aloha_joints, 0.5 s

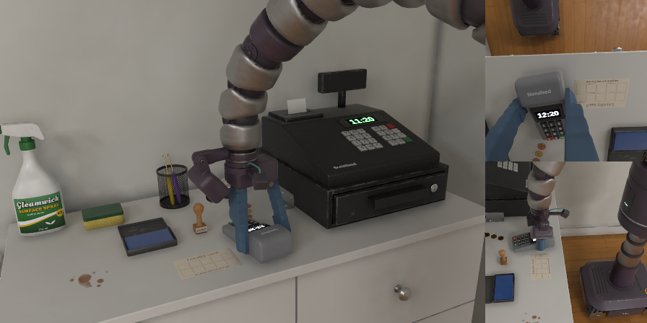R joints -37 21 9 17 -11 17 20, 575 267 22, 0 0 -100, -13 99 0, 86. Torso joints 299. Camera -186 579 480, 88 -36 -32, -39 -92 -4
[-0.642, 0.365, 0.162, 0.289, -0.192, 0.291, 0.345, 0.74, 0.299]

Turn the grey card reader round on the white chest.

[-0.621, 0.345, 0.160, 0.292, -0.206, 0.307, 0.337, 0.66, 0.299]
